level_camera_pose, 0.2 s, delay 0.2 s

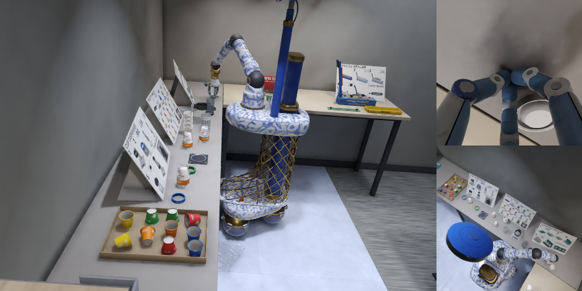R 20 860 2456, 0 100 1, -23 -1 97, 1, tips 0 -6 148, 9 5 147, -8 5 148. Base. Camera 877, 3 46 88, 100 -7 0
R505715864500600501477499597001t500500500i500500500m500500500 B500500500

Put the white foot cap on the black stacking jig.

R505709864500600501477499597020t500486499i508504499m490506498
